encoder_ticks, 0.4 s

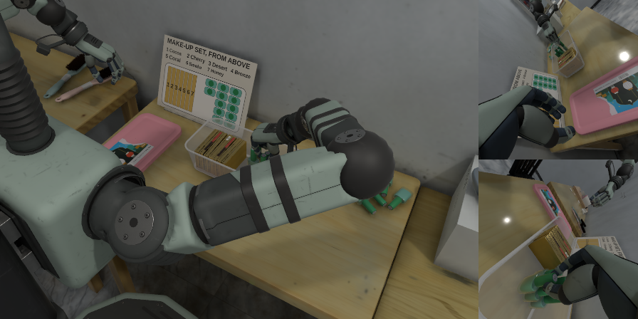R joints 124 50 42 108 21 -31 -116, 467 -156 89, 15 9 -99, -5 100 8, 4, tips 13 27 104, 13 49 106, 6 37 55, -8 35 49. L joints 140 80 59 119 65 -28 -102, 399 281 174, 1 0 -100, -47 88 -1, 23, tips 12 -22 104, 18 -57 105, 4 -57 106, -11 -57 102. Torso joints 618. Base. Camera -146 -520 795, 57 41 -71, 57 -82 -1
3457,2611,2526,3274,2288,1701,726,4,13,27,104,13,49,106,6,37,55,-8,35,49,3645,2959,2722,3405,2784,1724,889,23,12,-22,104,18,-57,105,4,-57,106,-11,-57,102,618,0,0,2048

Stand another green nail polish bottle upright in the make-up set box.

3426,2598,2522,3261,2266,1717,718,0,14,33,102,14,43,104,6,37,55,-8,35,48,3645,2959,2722,3406,2784,1724,889,23,13,-21,104,18,-57,105,4,-57,106,-11,-56,102,618,0,0,2048
